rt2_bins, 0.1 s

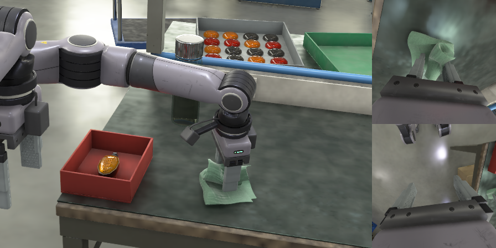R 339 37 978, 0 0 -100, 0 100 0, 94. L 599 419 794, -3 22 -98, -40 89 21, 44. Camera 668 -635 1441, -13 88 -45, 98 18 6

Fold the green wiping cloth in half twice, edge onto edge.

0 128 128 128 128 128 128 0 129 126 127 118 123 128 82
